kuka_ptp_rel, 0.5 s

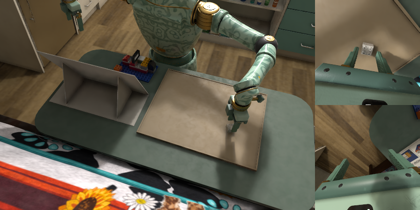R joints 139 74 -90 124 -120 134 -157, 455 -332 183, 0 0 -100, 35 94 0, 110. L joints 111 80 -86 84 126 -112 -14, 536 548 51, -1 0 -100, 83 56 0, 48. Torso joints 90. Base. Camera 1272 590 957, -56 -31 -77, -50 87 2

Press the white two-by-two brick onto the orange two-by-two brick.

L: PTP_REL {A1 -2.97, A2 -0.15, A3 -0.50, A4 -0.13, A5 -2.60, A6 4.84, A7 -2.14}
